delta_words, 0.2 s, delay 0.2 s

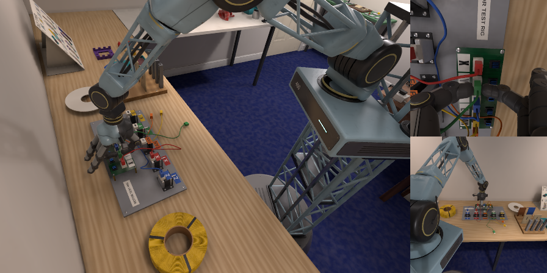R -240 692 532, -4 100 -3, -86 -5 -51, 12, tips 0 -20 157, 30 105 172, 0 15 160, -30 104 173. Base. Camera 762, 9 72 69, 99 -12 0

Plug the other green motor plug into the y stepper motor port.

R up 30 tipaway 0 open 19t500492501i500514490m500511501r500516489 B500500500
